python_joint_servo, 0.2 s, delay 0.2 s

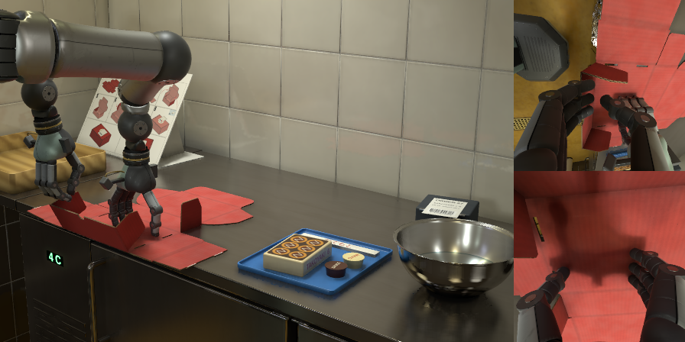R joints 83 10 -109 77 -68 -2 68, 537 -27 19, 0 1 -100, -1 100 1, 90, tips 0 -55 144, 23 52 146, 0 53 146, -23 53 146. L joints 94 29 -111 123 -68 -18 1, 431 91 99, 17 -8 -98, 99 2 17, 8, tips 0 10 141, 23 -15 145, 0 -15 145, -23 -15 145. Torso joints 821. Base. Camera -558 -1325 632, 73 63 -28, 65 -76 0
right.servo_j([1.451, 0.167, -1.906, 1.340, -1.188, -0.032, 1.178])
right.gripper.move(0.090)
right.move_thumb(0.000, -0.055, 0.144)
right.move_index(0.023, 0.052, 0.146)
right.move_middle(0.000, 0.053, 0.146)
right.move_ring(-0.023, 0.053, 0.146)
left.servo_j([1.633, 0.515, -1.934, 2.144, -1.185, -0.307, 0.022])
left.gripper.move(0.008)
left.move_thumb(0.000, 0.010, 0.141)
left.move_index(0.023, -0.015, 0.145)
left.move_middle(0.000, -0.015, 0.145)
left.move_ring(-0.023, -0.015, 0.145)
torso.move(0.821)
base.move(0.000, 0.000, 0.000)

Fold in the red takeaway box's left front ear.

right.servo_j([1.438, 0.151, -1.920, 1.317, -1.188, -0.037, 1.177])
right.gripper.move(0.088)
right.move_thumb(0.000, -0.054, 0.145)
right.move_index(0.023, 0.052, 0.147)
right.move_middle(0.000, 0.052, 0.147)
right.move_ring(-0.023, 0.051, 0.147)
left.servo_j([1.636, 0.695, -1.897, 2.225, -1.134, -0.291, 0.105])
left.gripper.move(0.028)
left.move_thumb(0.000, 0.025, 0.144)
left.move_index(0.023, -0.024, 0.147)
left.move_middle(0.000, -0.024, 0.147)
left.move_ring(-0.023, -0.024, 0.147)
torso.move(0.820)
